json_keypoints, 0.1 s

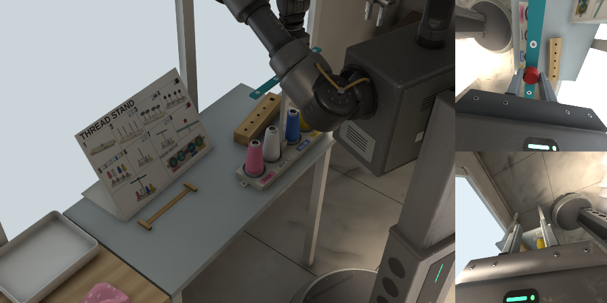R 549 -341 327, 0 0 -100, -99 -17 0, 38. L 450 86 350, 0 0 -100, 99 17 0, 31. Camera -676 965 1309, 63 -38 -68, -51 -86 0
{"right": {"points": [548.9, -340.5, 446.6, 577.9, -335.5, 326.7, 520.5, -345.5, 326.6]}, "left": {"points": [449.6, 85.9, 469.7, 474.6, 90.3, 349.7, 424.6, 81.7, 349.7]}}

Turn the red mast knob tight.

{"right": {"points": [549.2, -340.4, 446.6, 578.2, -335.4, 326.7, 520.8, -345.3, 326.5]}, "left": {"points": [449.8, 85.8, 469.6, 469.1, 78.0, 349.6, 430.6, 93.8, 349.6]}}
